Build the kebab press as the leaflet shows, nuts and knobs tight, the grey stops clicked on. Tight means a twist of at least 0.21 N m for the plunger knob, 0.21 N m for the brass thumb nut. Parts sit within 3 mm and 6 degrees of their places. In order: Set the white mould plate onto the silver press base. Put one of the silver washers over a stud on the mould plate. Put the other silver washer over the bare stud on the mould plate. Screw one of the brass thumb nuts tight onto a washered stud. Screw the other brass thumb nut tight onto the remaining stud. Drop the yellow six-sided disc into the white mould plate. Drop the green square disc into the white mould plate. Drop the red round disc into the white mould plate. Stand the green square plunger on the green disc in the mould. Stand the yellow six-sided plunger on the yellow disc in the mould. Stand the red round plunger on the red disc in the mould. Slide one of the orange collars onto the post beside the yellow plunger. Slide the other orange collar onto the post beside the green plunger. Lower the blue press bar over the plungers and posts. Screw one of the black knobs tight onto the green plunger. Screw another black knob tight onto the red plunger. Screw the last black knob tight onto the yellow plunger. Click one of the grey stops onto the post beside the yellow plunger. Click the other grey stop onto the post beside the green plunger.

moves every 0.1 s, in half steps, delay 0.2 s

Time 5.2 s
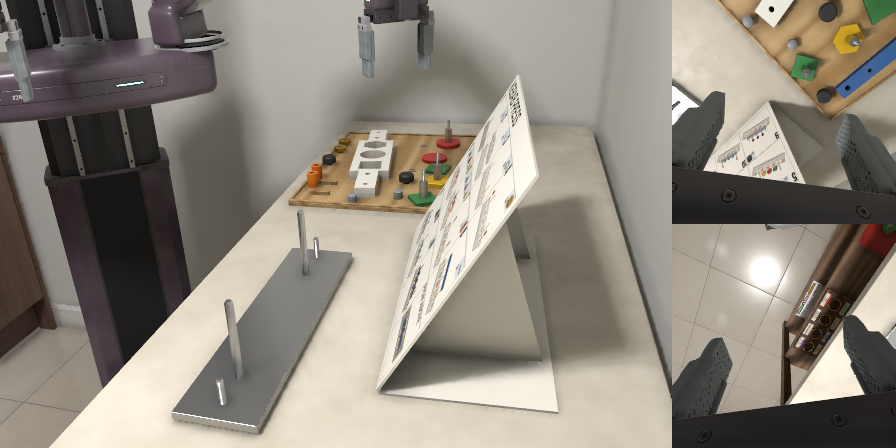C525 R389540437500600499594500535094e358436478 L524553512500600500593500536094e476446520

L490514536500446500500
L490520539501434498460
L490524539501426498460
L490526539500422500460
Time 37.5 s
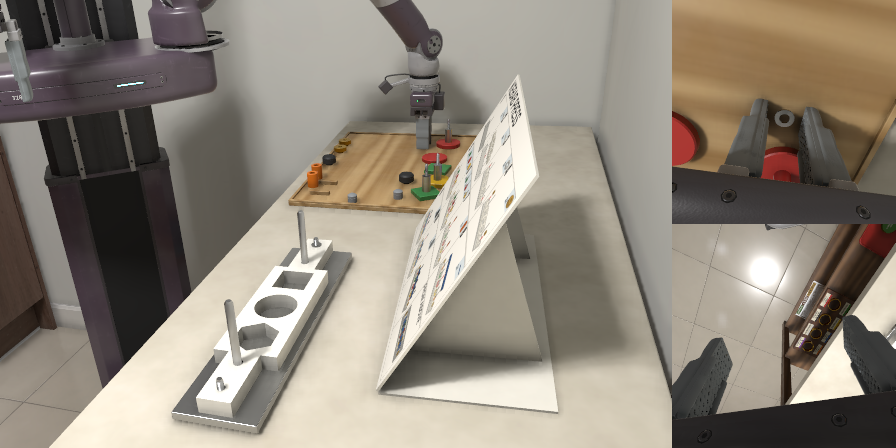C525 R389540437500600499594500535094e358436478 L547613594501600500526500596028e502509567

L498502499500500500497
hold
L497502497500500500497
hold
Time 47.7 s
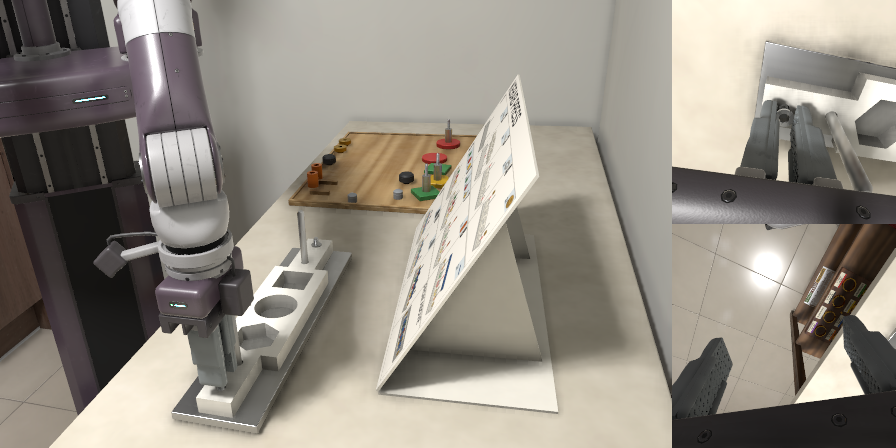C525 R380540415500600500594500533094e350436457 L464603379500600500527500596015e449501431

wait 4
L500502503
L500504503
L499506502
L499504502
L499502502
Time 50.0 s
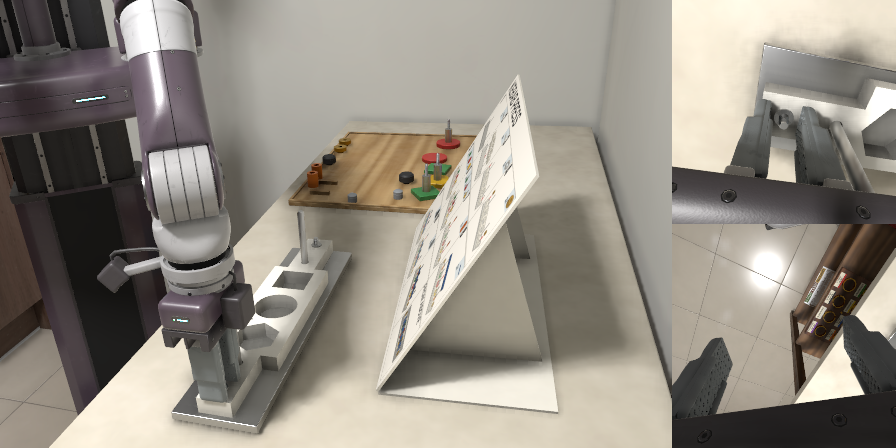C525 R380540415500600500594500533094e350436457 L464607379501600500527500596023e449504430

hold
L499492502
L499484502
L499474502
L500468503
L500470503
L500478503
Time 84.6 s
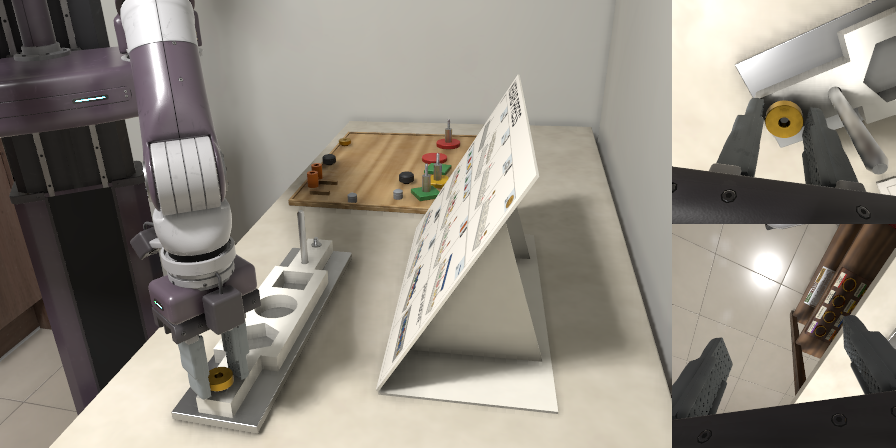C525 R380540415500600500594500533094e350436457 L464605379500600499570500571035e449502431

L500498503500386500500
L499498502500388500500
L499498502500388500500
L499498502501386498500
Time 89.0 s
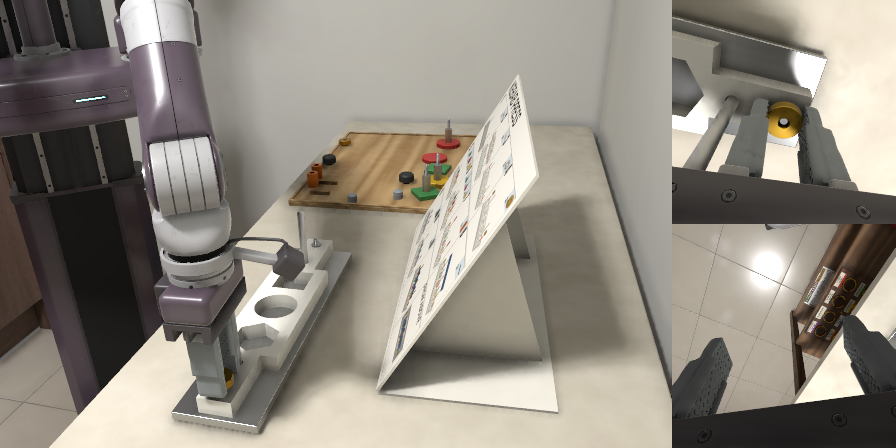C525 R380540415500600500594500533094e350436457 L464605379500600500469500405028e449503431

L499500502500568500500
L499500502500526500500
hold
hold
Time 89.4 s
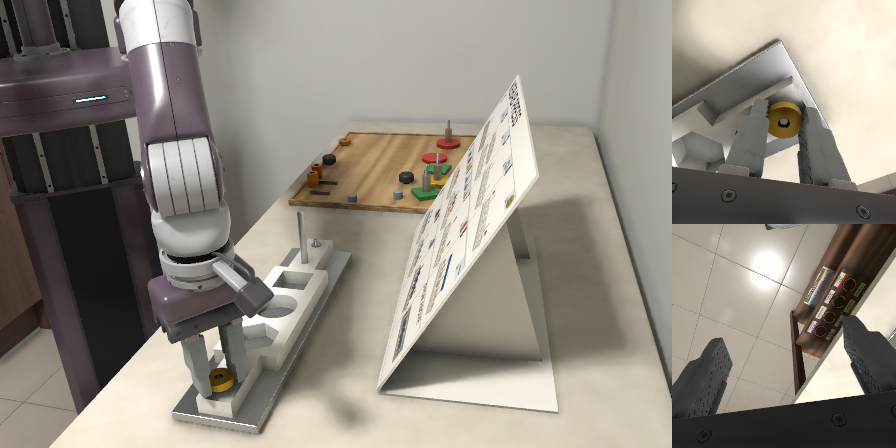C525 R380540415500600500594500533094e350436457 L464605379500600500415501447028e449503431

L499500502500498500510
L499500502500498500507
hold
hold
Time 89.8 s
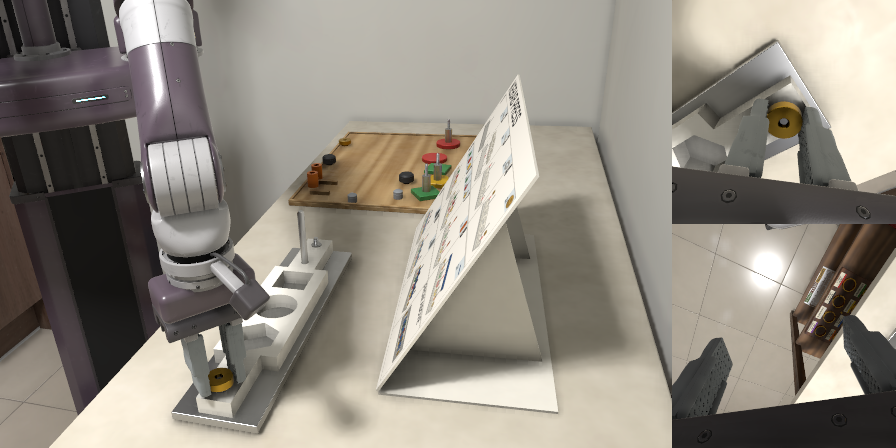C525 R380540415500600500594500533094e350436457 L464605379500600501414501449037e449503430

L500496503500494500500
L500496503500458500500
L499498502500418500500
L499498502498396499500
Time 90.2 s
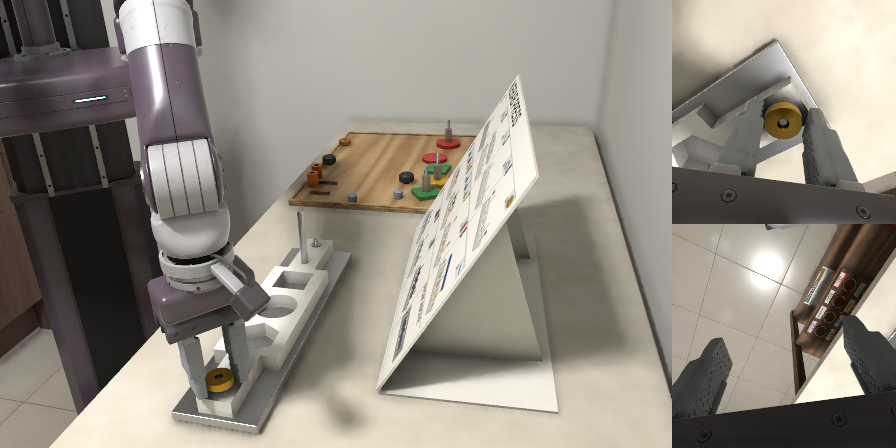C525 R380540415500600500594500533094e350436457 L464605379500600501415501448035e449503430

L499498502498392499500
L499498502500394500500
L500498503500394500500
L500498503500392500500
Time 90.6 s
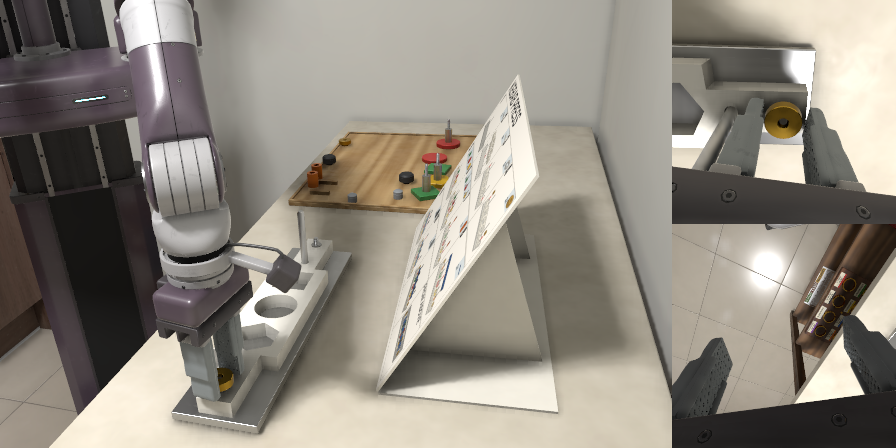C525 R380540415500600500594500533094e350436457 L464605379500600500466500406035e449503431

L499498502500392500500
L497498503501394498500
L499498502501394498500
L499498502500394500500
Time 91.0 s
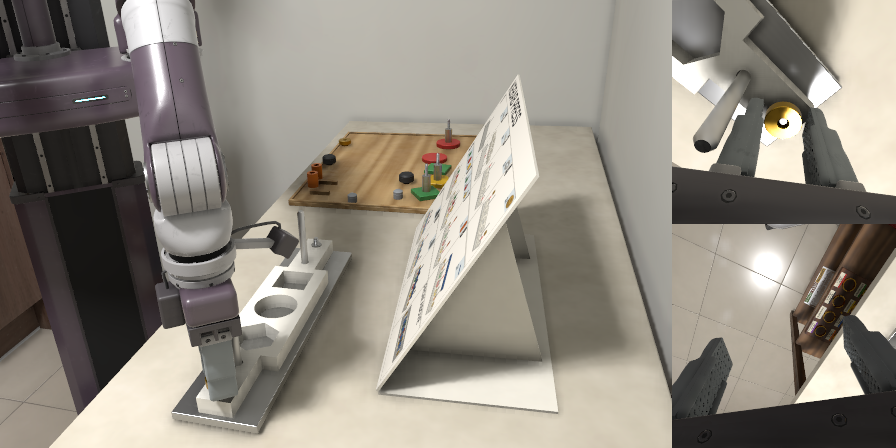C525 R380540415500600500594500533094e350436457 L464605379499600500542500409035e449503431

L499498502500392500500
L500498503500392500500
L500498503500394500500
L499498502500394500500
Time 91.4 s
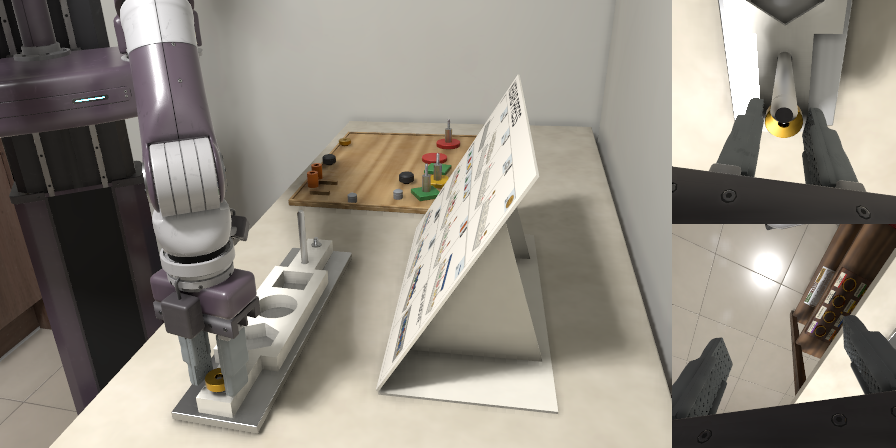C525 R380540415500600500594500533094e350436457 L464605379500600500594500465035e449503431

L499498502500394500500
L499498502500392500500
L499498502500392500500
L499498502500394500500
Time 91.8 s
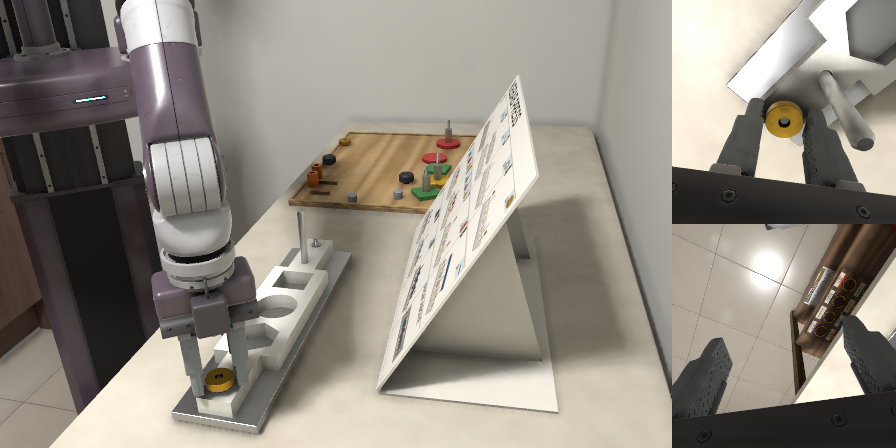C525 R380540415500600500594500533094e350436457 L464605379500600500592500540035e449503431

L500498503501394498500
L500496503501394498500
L499496502498392499500
L499498502498392499500
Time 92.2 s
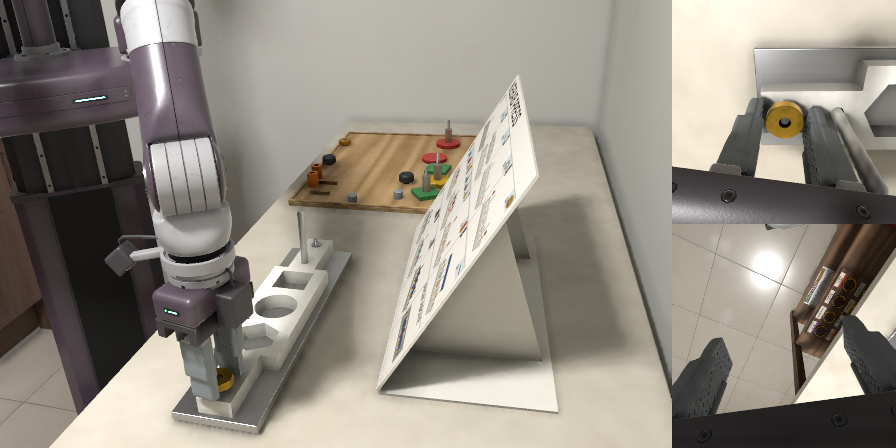C525 R380540415500600500594500533094e350436457 L464605379500600500537500593035e449503431

L499498502500394500500
L499498502500394500500
L500498503500392500500
L500498503501392498500
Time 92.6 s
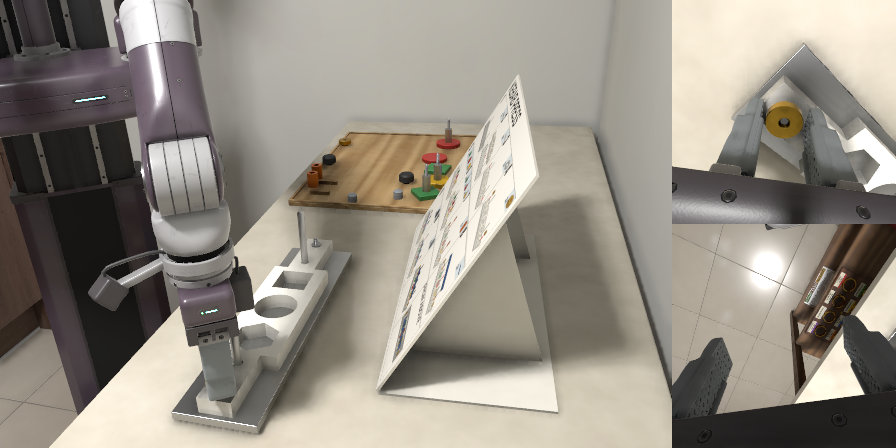C525 R380540415500600500594500533094e350436457 L464605379500600500461500592035e449503431

L499498502500400497500
L499498502498438499500
L499498502500476500500
L500498503500496500500
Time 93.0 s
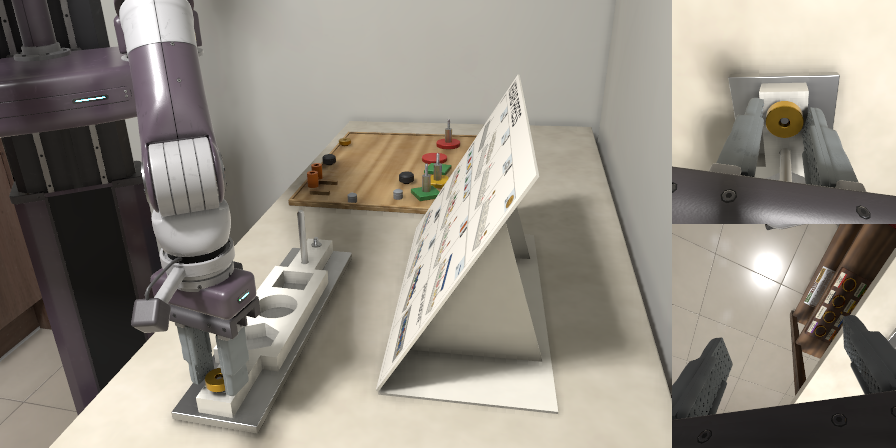C525 R380540415500600500594500533094e350436457 L464605379500600501408500539035e449503431

L499498502500500500465
hold
hold
hold
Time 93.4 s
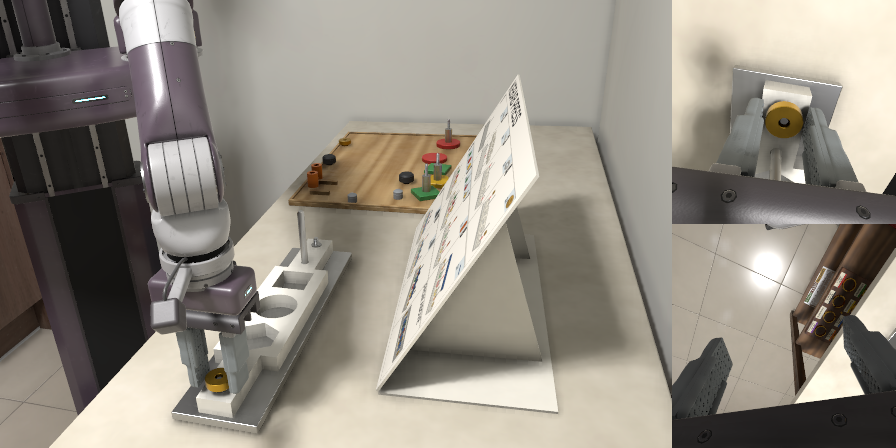C525 R380540415500600500594500533094e350436457 L464605379500600500404500529029e449503431

L499498502500508500500
L499498502500546500500
L499500502500586500500
L499500502499606502500
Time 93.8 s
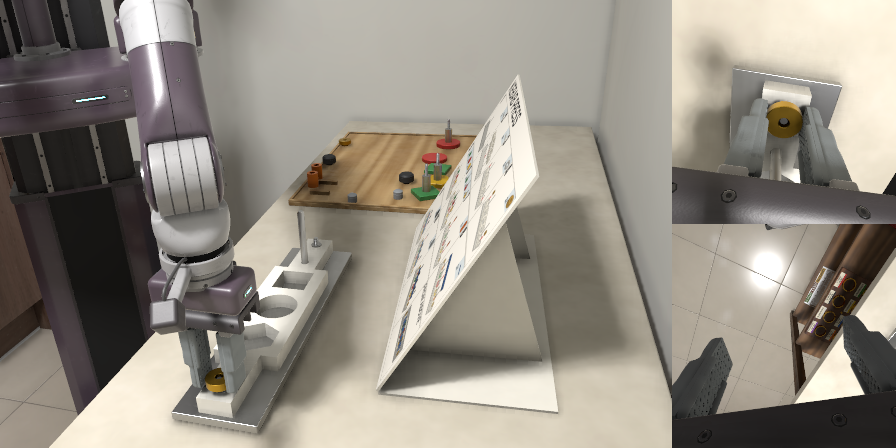C525 R380540415500600500594500533094e350436457 L464605379500600500405500531029e449503431

L499500502499610502500
L499500502500610500500
L499500502500610500500
L499500502500610500500
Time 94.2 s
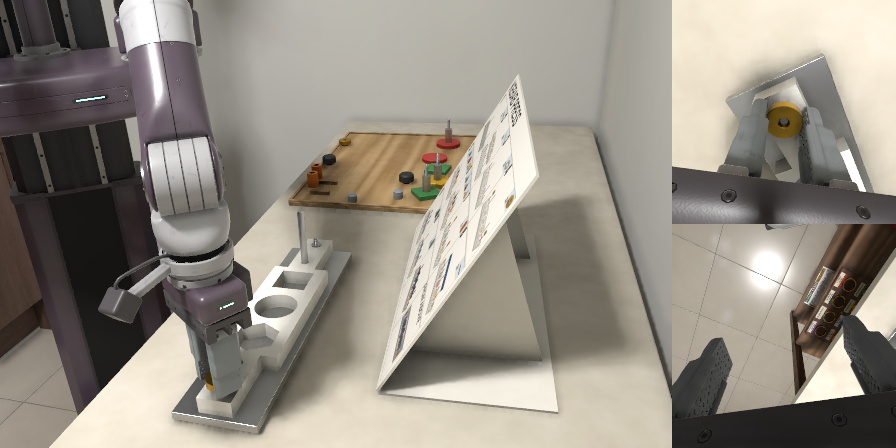C525 R380540415500600500594500533094e350436457 L464605379500600500447500585029e449503431

L499500502500610500500
L499500502502610501500
L499500502502610501500
L500500500500608500500
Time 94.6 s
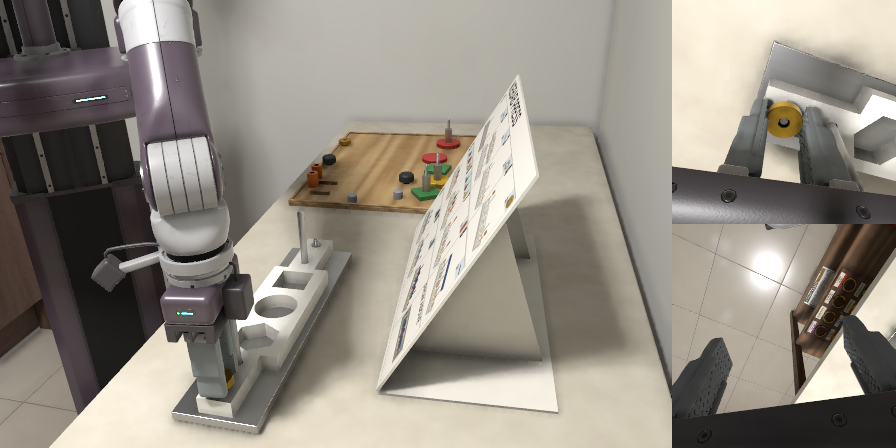C525 R380540415500600500594500533094e350436457 L464605379501600500524500597029e449502431

L500500500500610500500
L500500500499610502500
L499500502499610502500
L499500502500610500500
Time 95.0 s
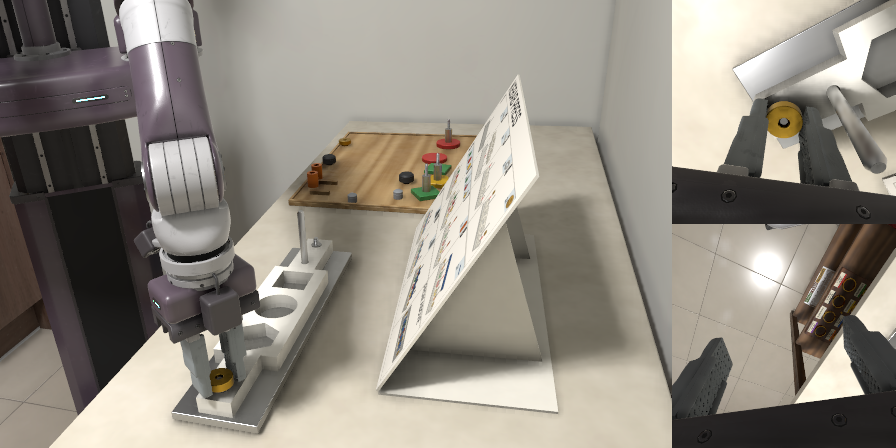C525 R380540415500600500594500533094e350436457 L464605379500600500586500551029e449503431

L499500502500610500500
L499500502502610501500
L499500502502610501500
L499500502499610502500
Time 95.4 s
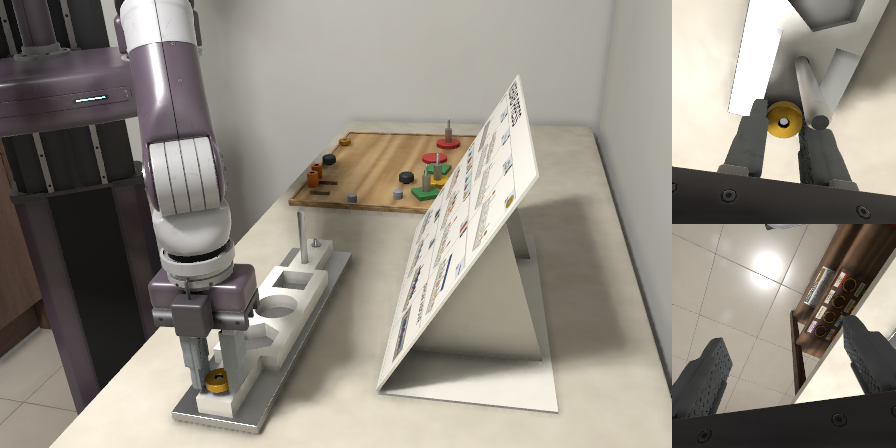C525 R380540415500600500594500533094e350436457 L464605379500600500597500474029e449502431

L499500502499612502500
L499500502500612500500
L499500502500606500500
L499498502500568500500
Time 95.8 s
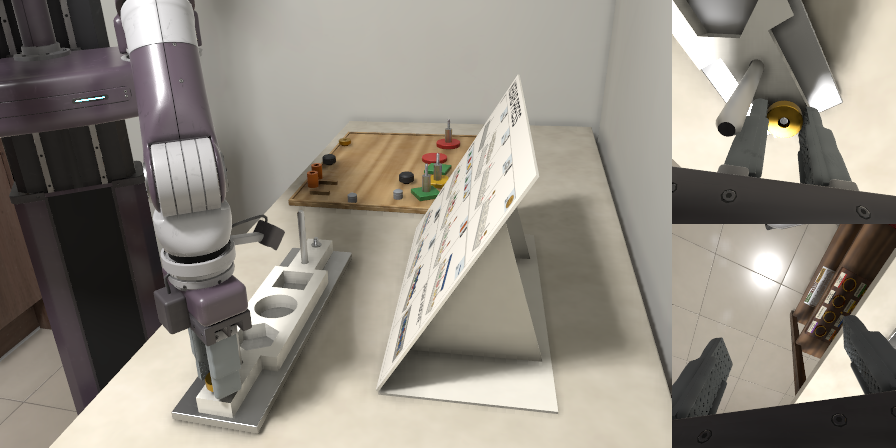C525 R380540415500600500594500533094e350436457 L464605379499600500550500413029e449503431

L500498503500526500500
L502498501500508500500
hold
hold
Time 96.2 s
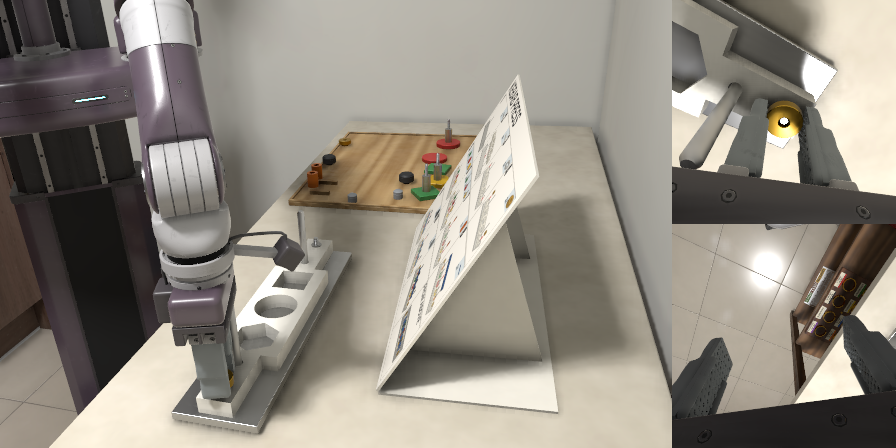C525 R380540415500600500594500533094e350436457 L464605379500600500503500400028e449503431

L499498502500502500510
L499498502500502500507
hold
hold
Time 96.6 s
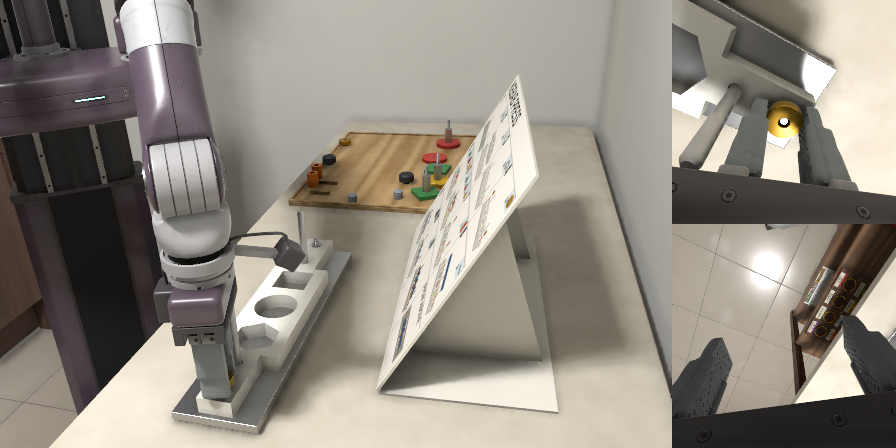C525 R380540415500600500594500533094e350436457 L464605379500600500502500400033e449503431

hold
hold
L500488503
L500474503
L499456502
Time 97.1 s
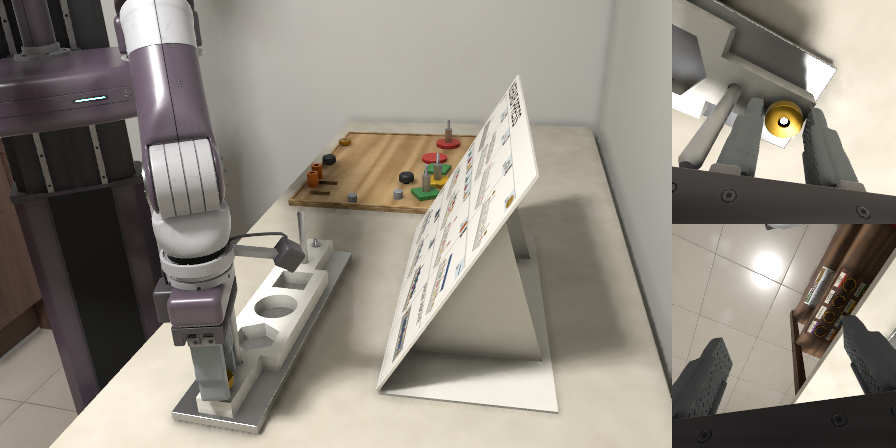C525 R380540415500600500594500533094e350436457 L464605379500600501501501400035e449503430

L499438502
L499418502
L500408503
L500412503
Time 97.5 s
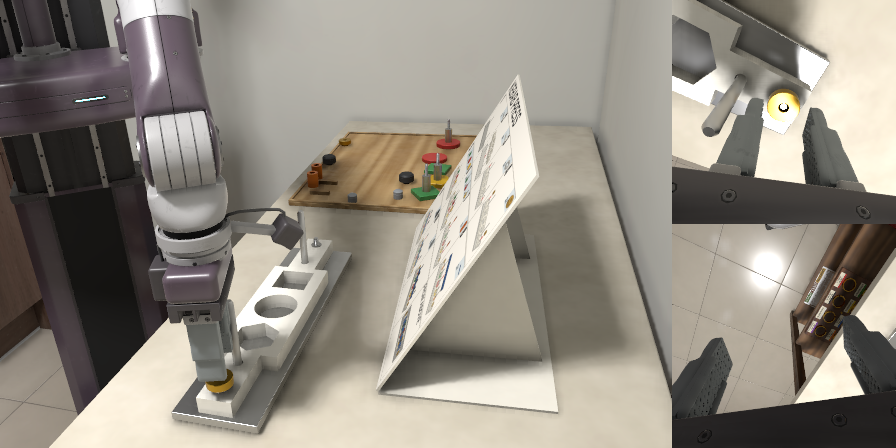C525 R380540415500600500594500533094e350436457 L464597379500600500501500400035e449496432

L499426502
L499448502
L499466502
L499482502
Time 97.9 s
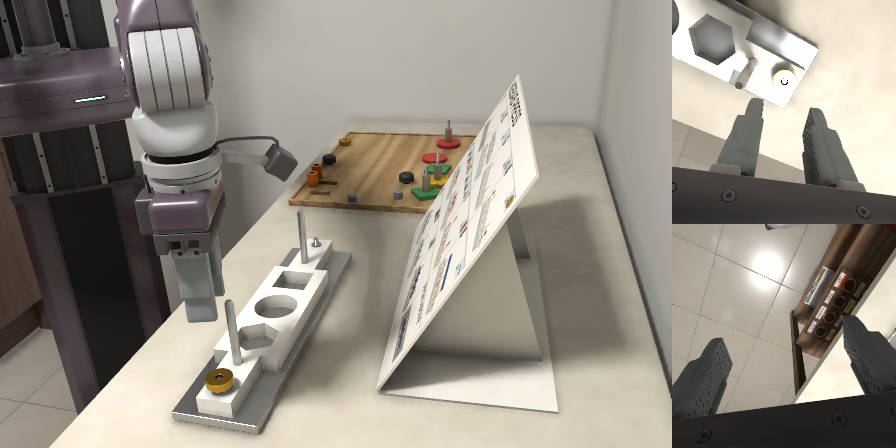C525 R380540415500600500594500533094e350436457 L464579379500600500501500400035e448484435

hold
L500498503
hold
hold
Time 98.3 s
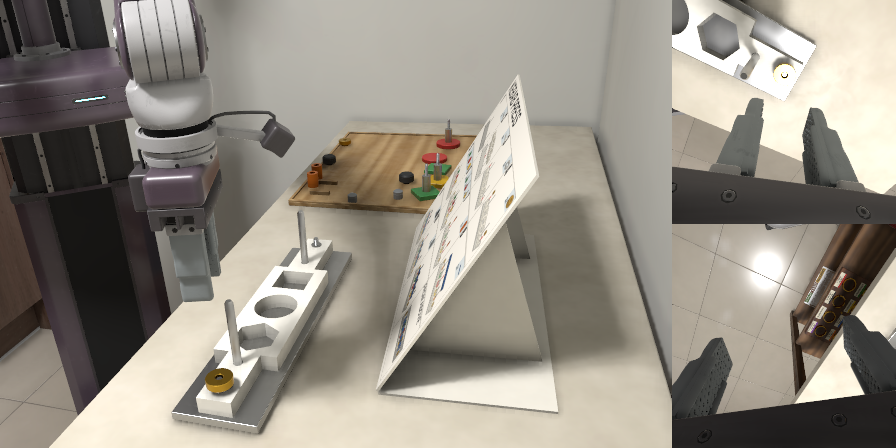C525 R380540415500600500594500533094e350436457 L464575379500600500501500400035e448481436

B495503498
B486510496
B475517493
B465524490
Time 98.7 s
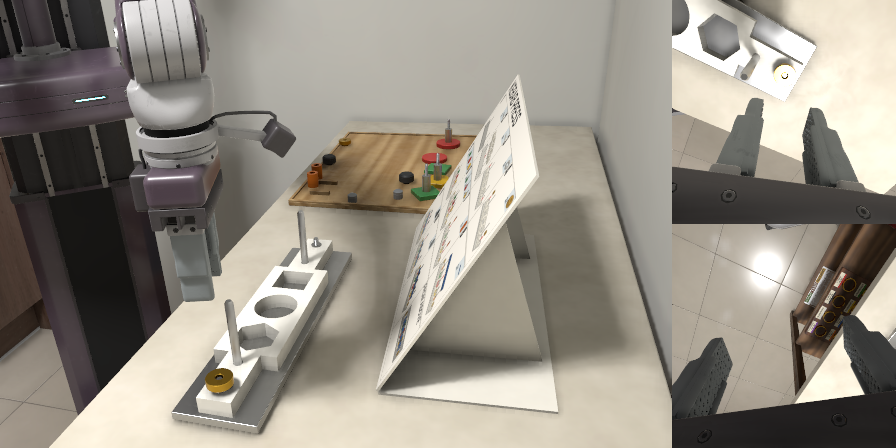C525 R380540415500600500594500533094e351436458 L464575379500600501501501400035e448481437

B457529487
B451533485
B447536485
B445538484
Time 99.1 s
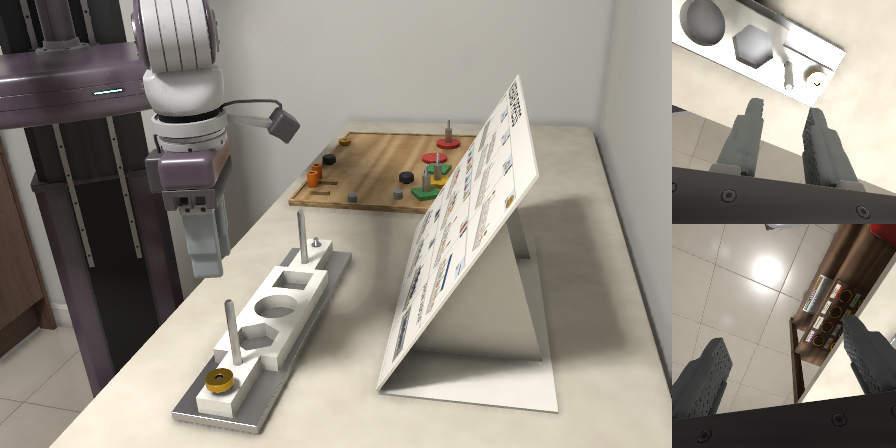C525 R382540431500600500595500531094e353436475 L464575393500600501499501400035e450480451

B445538484
B447536484
B452533486
B458528488
